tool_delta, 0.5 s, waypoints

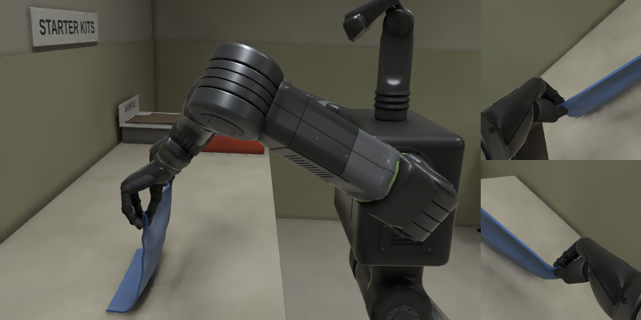R -181 387 1067, 0 100 0, -100 0 -5, 0, tips 15 38 125, 23 51 126, 4 52 126, -13 47 122, -27 49 109. L -186 387 831, 0 100 0, 100 0 -9, 0, tips 15 -40 125, 20 -53 126, 4 -50 125, -12 -47 122, -27 -49 110. Base. Camera 602, 1 29 96, 100 -4 0

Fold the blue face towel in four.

R504447550501500500500t503526489i497486494m501493497r500500500l500500500 L503553550500500500501t502475489i499515494m501507496r500500500l500500500 B500500500
